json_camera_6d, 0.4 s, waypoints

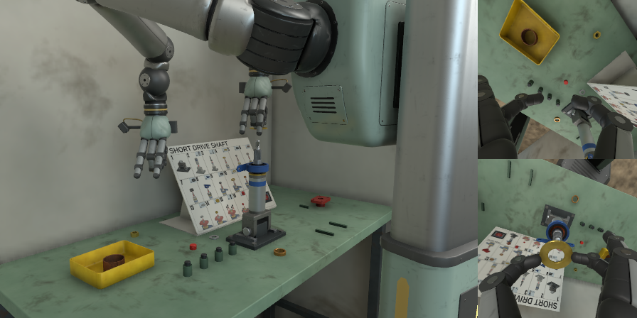R 57 -90 1095, 0 99 16, -31 15 -94, 43, tips 0 -33 129, 23 78 145, 0 28 130, -23 85 142. L -212 32 989, 1 99 16, 5 -16 99, 39, tips 0 30 129, 23 -103 129, 0 -28 131, -23 -103 129. Base. Camera 423, 0 -99 -16
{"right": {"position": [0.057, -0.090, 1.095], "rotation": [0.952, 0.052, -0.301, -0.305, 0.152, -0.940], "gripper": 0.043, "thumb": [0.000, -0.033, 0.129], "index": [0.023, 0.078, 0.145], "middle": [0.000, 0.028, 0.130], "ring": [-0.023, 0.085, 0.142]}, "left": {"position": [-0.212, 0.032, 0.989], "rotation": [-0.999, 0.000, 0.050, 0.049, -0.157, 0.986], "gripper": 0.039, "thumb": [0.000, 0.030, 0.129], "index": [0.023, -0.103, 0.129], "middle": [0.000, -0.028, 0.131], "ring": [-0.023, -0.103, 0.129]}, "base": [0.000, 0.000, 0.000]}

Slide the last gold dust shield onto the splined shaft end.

{"right": {"position": [0.054, -0.050, 1.099], "rotation": [0.953, 0.056, -0.297, -0.302, 0.151, -0.941], "gripper": 0.028, "thumb": [0.000, -0.029, 0.128], "index": [0.023, 0.078, 0.145], "middle": [0.000, 0.021, 0.128], "ring": [-0.023, 0.085, 0.143]}, "left": {"position": [-0.212, 0.031, 0.990], "rotation": [-0.999, -0.001, 0.050, 0.049, -0.157, 0.986], "gripper": 0.040, "thumb": [0.000, 0.029, 0.129], "index": [0.023, -0.102, 0.130], "middle": [0.000, -0.028, 0.131], "ring": [-0.023, -0.102, 0.129]}, "base": [0.000, 0.000, 0.000]}
